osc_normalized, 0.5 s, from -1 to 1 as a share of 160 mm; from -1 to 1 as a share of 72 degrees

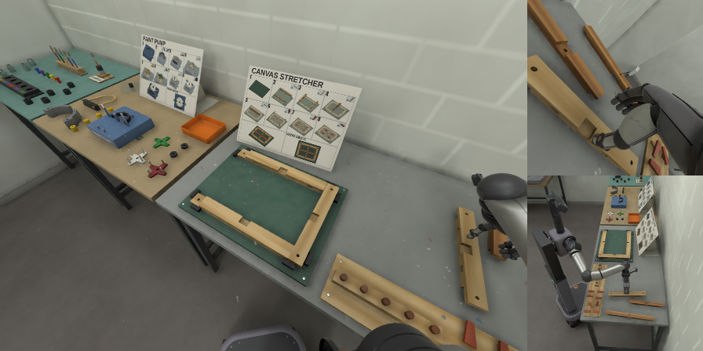R 261 -614 70, 0 0 -100, -59 -81 0, 54, tips 12 6 104, 18 73 105, 3 73 106, -11 73 102. Base. Head -8 49. Camera 127 -14 585, 65 -9 -76, -14 -99 0

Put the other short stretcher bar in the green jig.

[0.006, -0.001, -0.218, 0.000, 0.000, 0.000, -0.35, 0.000, 0.000, 0.000, 0.000, 0.000, 0.000, 0.000, 0.000, 0.000, 0.000, 0.000, 0.000, 0.000, 0.000, 0.000, 0.000, 0.000]
